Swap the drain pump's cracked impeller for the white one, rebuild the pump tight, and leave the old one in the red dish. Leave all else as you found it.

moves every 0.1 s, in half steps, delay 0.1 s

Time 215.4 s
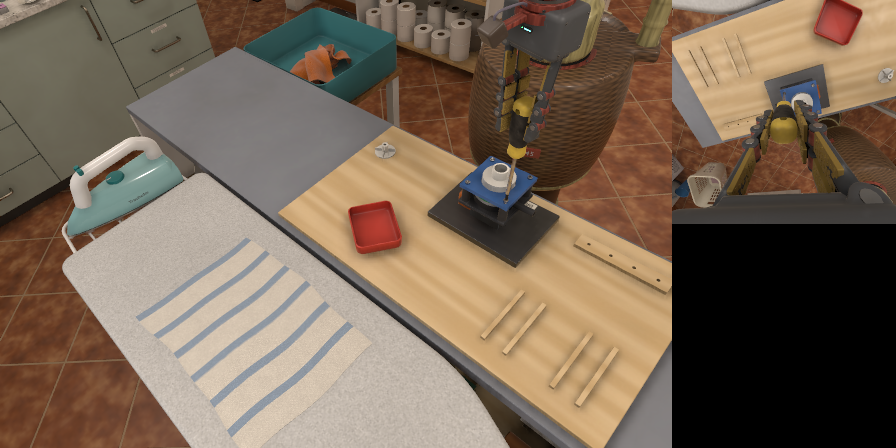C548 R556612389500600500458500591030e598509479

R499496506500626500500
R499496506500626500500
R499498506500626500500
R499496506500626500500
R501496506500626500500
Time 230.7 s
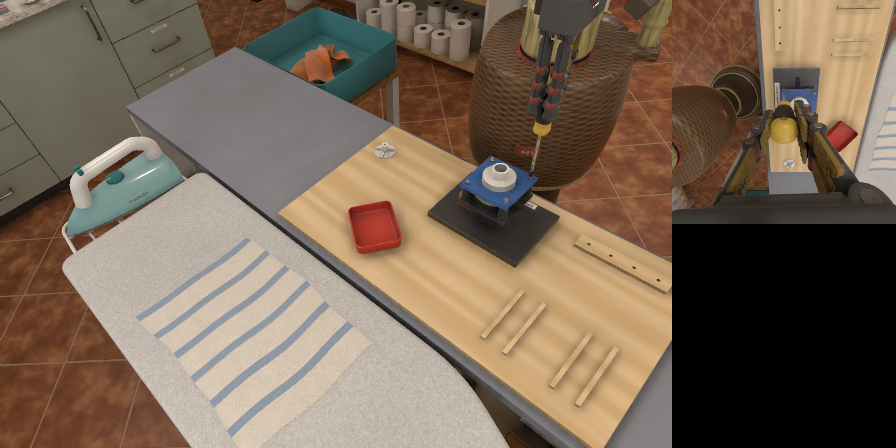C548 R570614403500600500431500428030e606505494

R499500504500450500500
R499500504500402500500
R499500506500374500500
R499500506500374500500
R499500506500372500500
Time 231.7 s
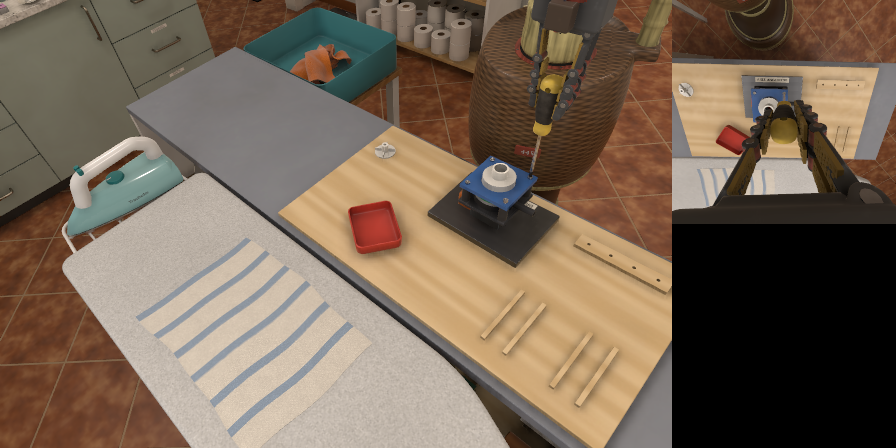C548 R570614403500600500582500442030e606505494

R497500505500372500500
R497500503500370500500
R497500503500370500500
R497500503500372500500
R499500502500372500500
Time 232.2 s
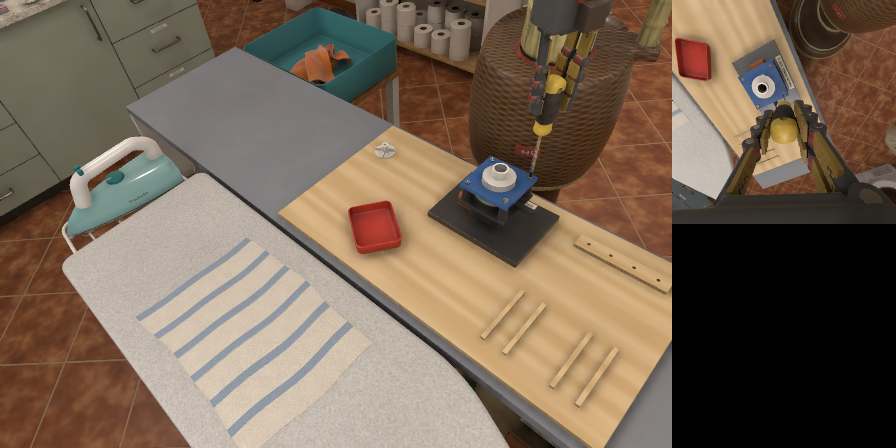C548 R570614403500600500593500536030e606505494

R499500502500372500500
R499500502498372500500
R499500502498372500500
R499500502500372500500
R500500502500372500500
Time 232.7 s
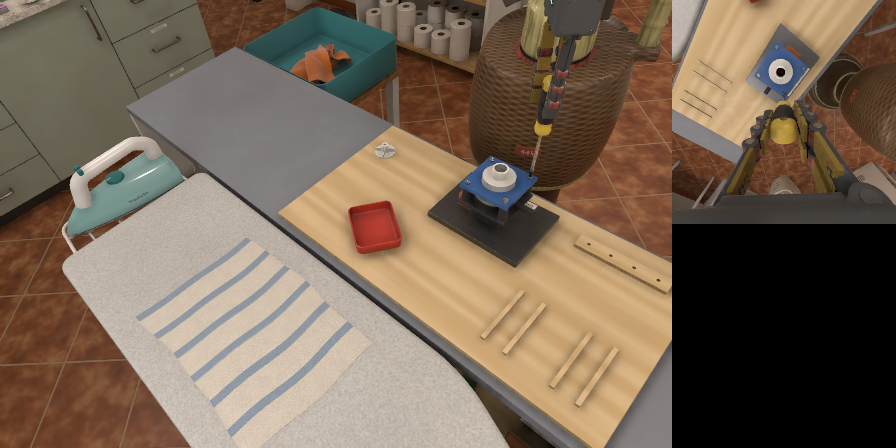C548 R570614403500600500511500599030e606505494

R500500502500372500500
R501500504498380500500
R501496504500420500500
R499492504500472500500
R499490504500540500500
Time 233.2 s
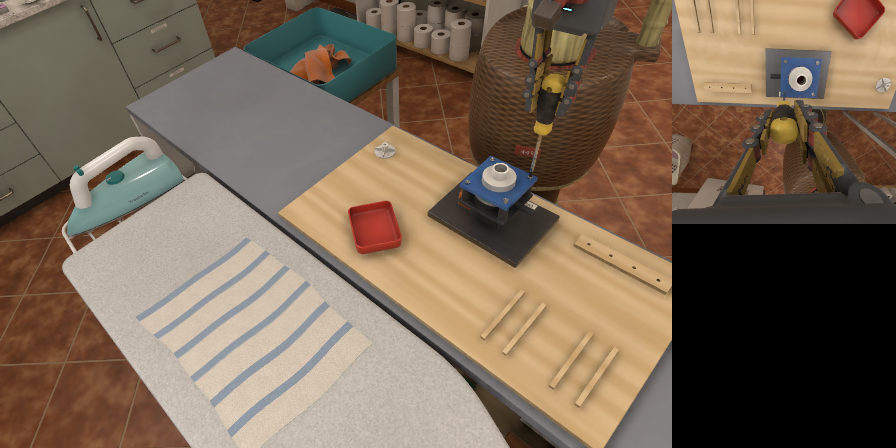C548 R570614403500600500423500564030e606505494

R497490505500592500500
R497494505500620500500
R497496505500624500500
R499498504502626500500
R499498504502626500500
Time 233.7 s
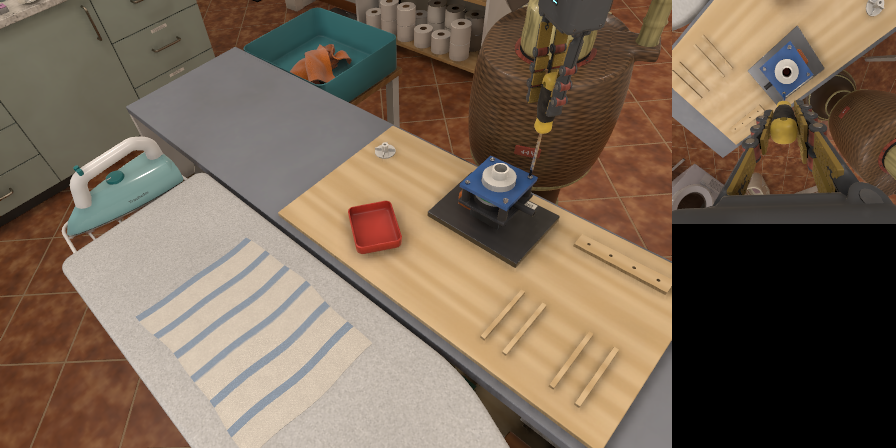C548 R570613403500600500495500600030e606505494

R499498504500626500500
R499496504500626502500
R499496506500626502500
R501496506502626500500
R501496504500626500500
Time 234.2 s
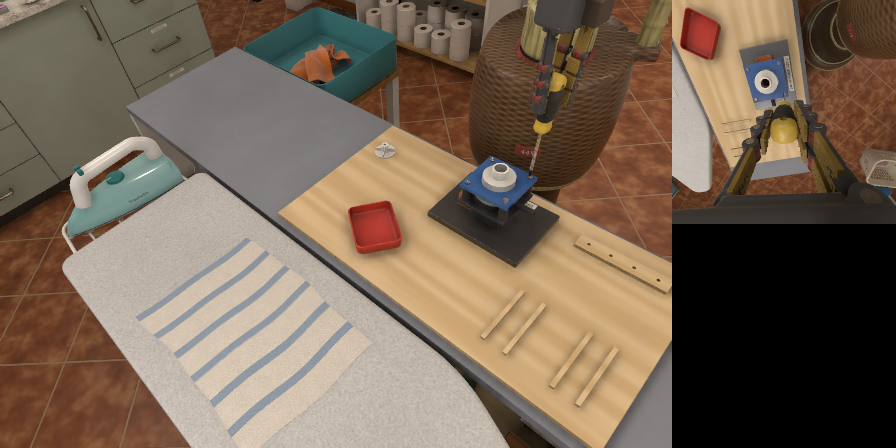C548 R570613404499600500587501550030e606505494

R500496502500626500500
R500496502500626500500
R501498504500626500500
R501496504500626500500
R501496504500626500500
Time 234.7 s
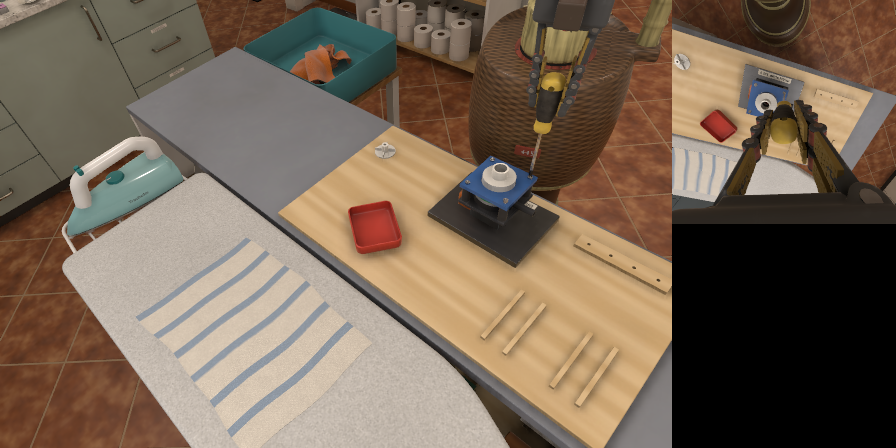C548 R570613404500600500584500446030e606505494

R500496502500626500500
R500498502500626500500
R500498500500626500500
R499496502500626500500
R499496502500626500500
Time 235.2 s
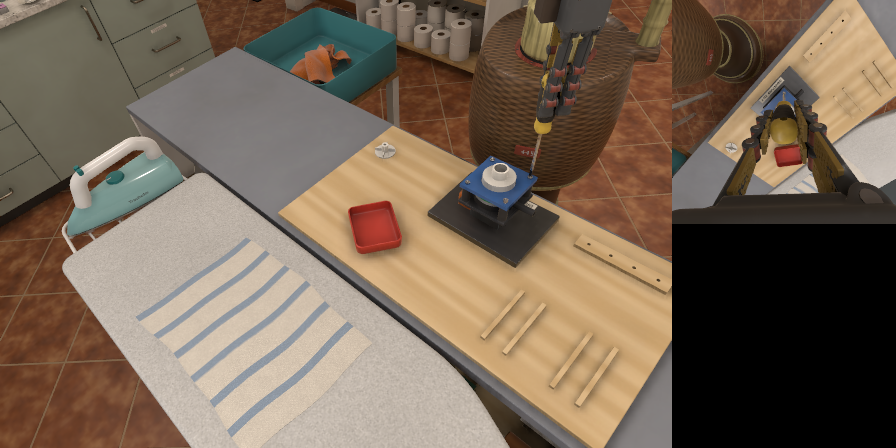C548 R571613403500600500491500400030e606505494

R499496502500618500500
R499502502500576500500
R499506502500532500500
R499506502
hold
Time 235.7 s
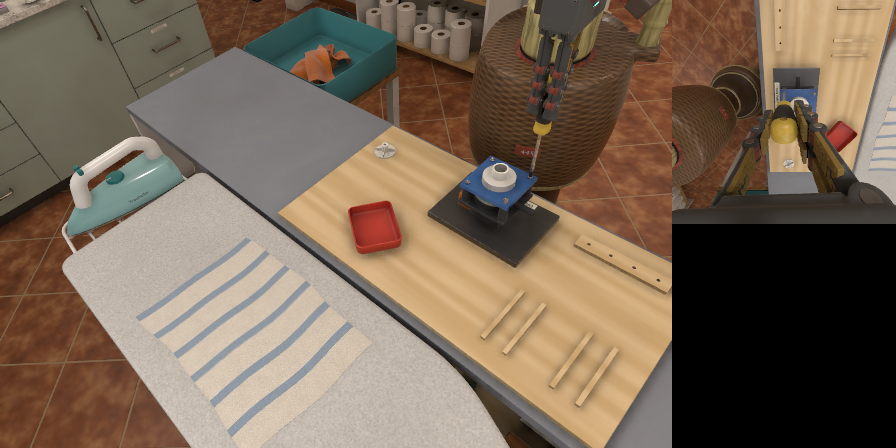C548 R570614403500600500431500428030e606505494

hold
R499500504500450500500
R499500506500402500500
R499500506500376500500
R499500506500374500500
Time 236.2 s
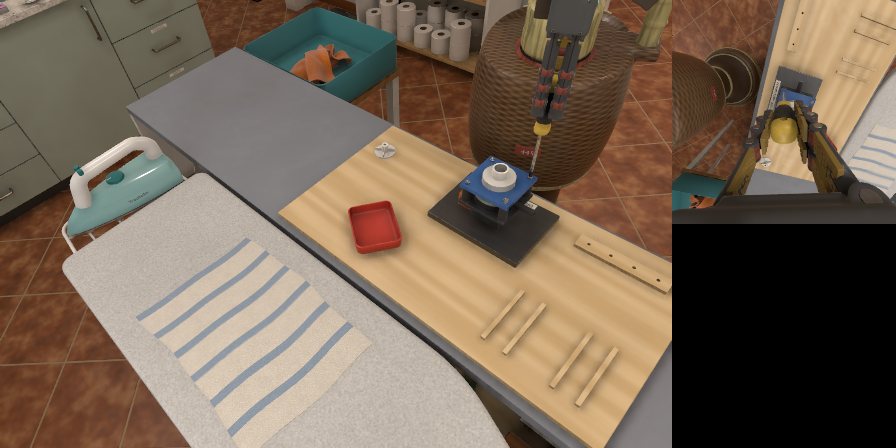C548 R570614403500600500466500406030e606505494

R498500507500372500500
R498500507500370500500
R497500505500372500500
R497500505500372500500
R497500505500372500500
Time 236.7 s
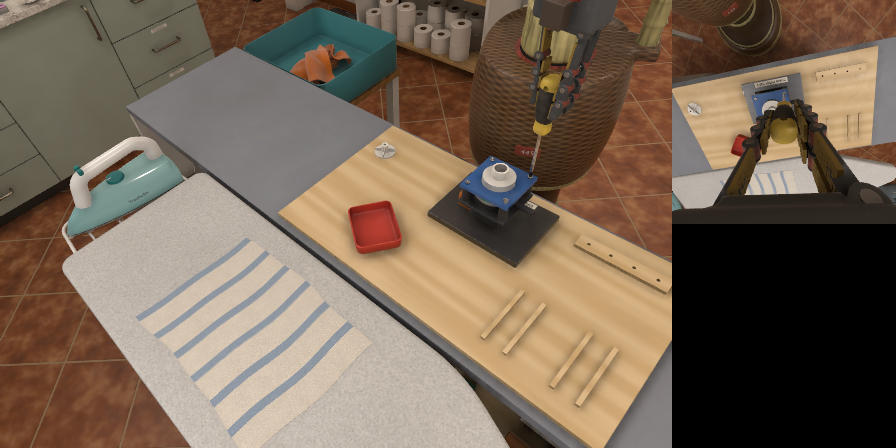C548 R570614404500600500559500419030e606505494

R497500505500372500500
R497500503500372500500
R497500503500372500500
R497500503500372500500
R497500503500370500500
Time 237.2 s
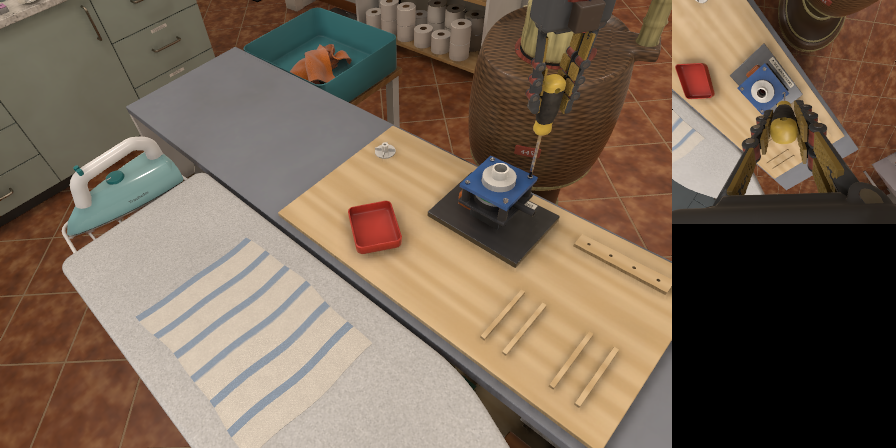C548 R570614403500600500597500525030e606505494

R499500502500370500500
R499500502500372500500
R499500502498372500500
R499500502498372500500
R499500502500372500500
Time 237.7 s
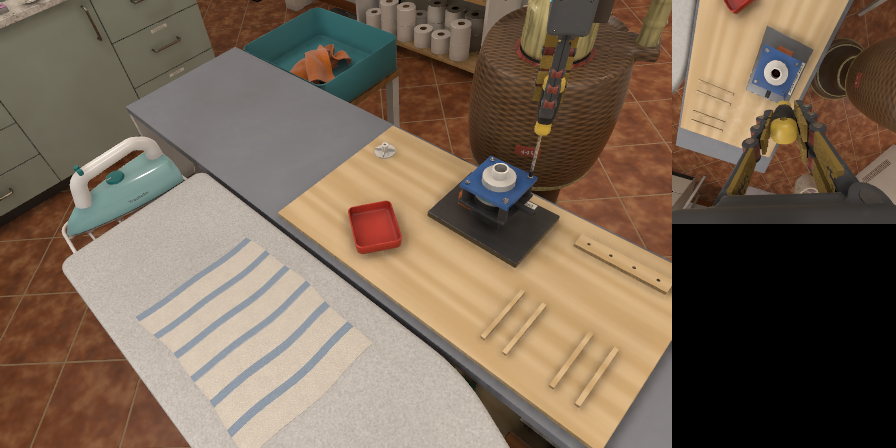C548 R570614403500600500522500598030e606505494

R500500502500372500500
R500500502500372500500
R501500504498380500500
R499496504498420500500
R499490504500472500500
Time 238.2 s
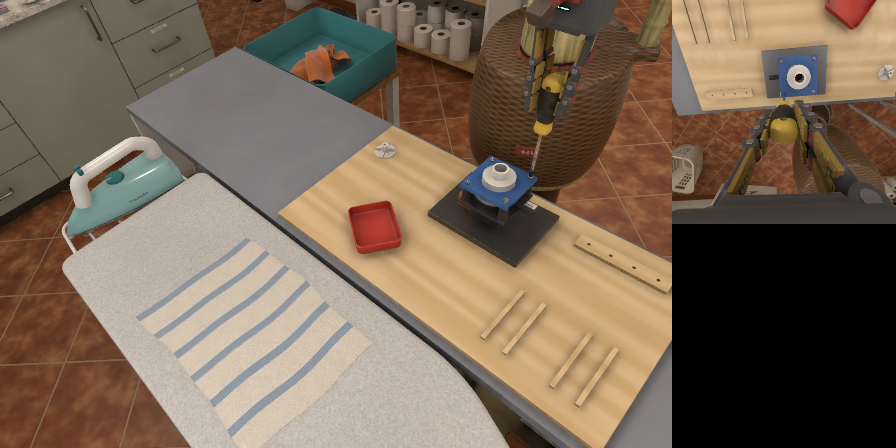C548 R570614403500600500426500568030e606505493

R499490502500540500500
R497492503502592500500
R497496505500620500500
R497496505500626500500
R499496506500626502500
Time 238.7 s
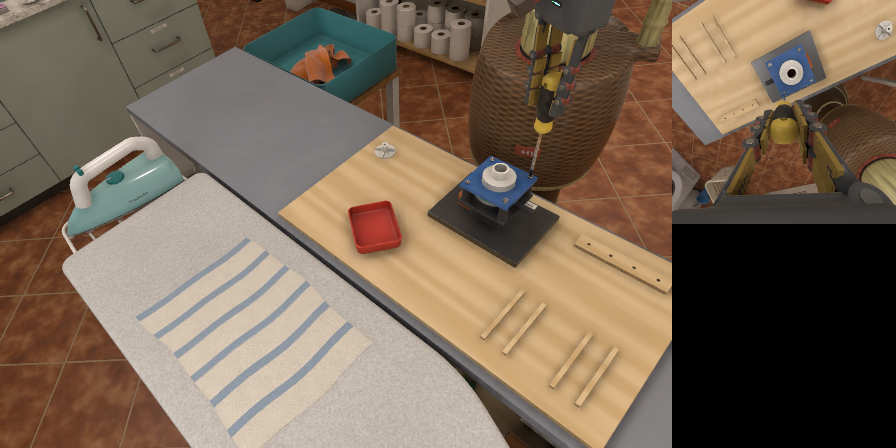C548 R570613403500600500474500597030e606505494

R499496506502626500500
R499496504502626500500
R499496504500626500500
R499498504500624502500
R501496506500624502500
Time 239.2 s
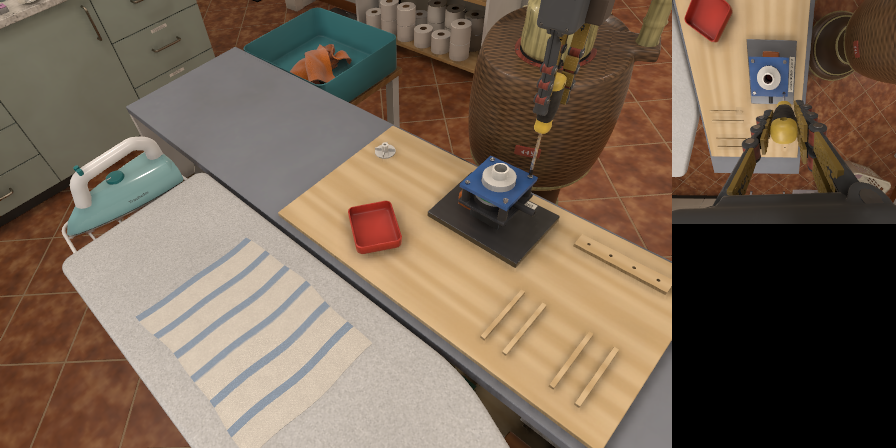C548 R570613403500600500574500568030e606505494

R501496504502626500500
R501496504500626500500
R500498502500626500500
R501498504500626500500
R501496504500626500500
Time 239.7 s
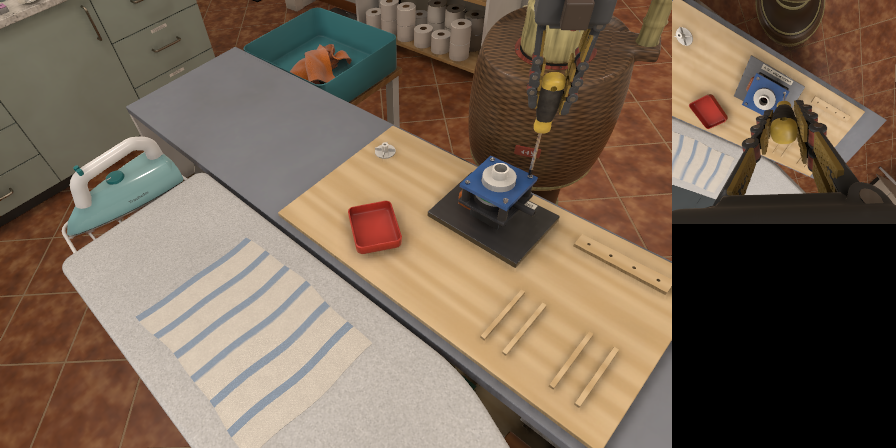C548 R570613404500600500594501466030e606505495

R501496504500626500500
R500496502500626500500
R500498502500626500500
R500496500500626500500
R500496500500626500500
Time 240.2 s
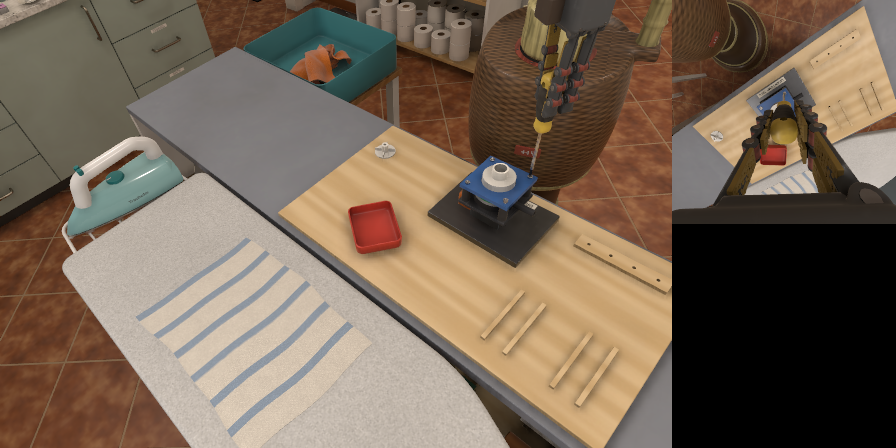C548 R570613403500600500514500401030e606505494

R498496500500626500500
R499498502500618500500
R499502502500578500500
R499506504500534500500
hold
